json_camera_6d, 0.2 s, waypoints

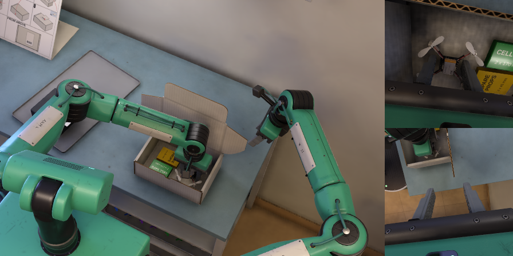R 186 20 1557, -38 40 83, 44 -72 54, 50. L -5 149 1756, -8 57 82, -89 -40 20, 44. Base. Camera 2356, 8 -57 -82
{"right": {"position": [0.186, 0.020, 1.557], "rotation": [-0.813, -0.573, -0.098, 0.439, -0.716, 0.543], "gripper": 0.050}, "left": {"position": [-0.005, 0.149, 1.756], "rotation": [-0.443, 0.714, -0.542, -0.893, -0.405, 0.197], "gripper": 0.044}, "base": [0.000, 0.000, 0.000]}

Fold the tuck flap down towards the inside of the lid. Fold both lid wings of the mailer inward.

{"right": {"position": [0.186, 0.020, 1.557], "rotation": [-0.814, -0.573, -0.097, 0.439, -0.716, 0.543], "gripper": 0.050}, "left": {"position": [-0.007, 0.148, 1.755], "rotation": [-0.443, 0.714, -0.542, -0.893, -0.405, 0.197], "gripper": 0.044}, "base": [0.000, 0.000, 0.000]}
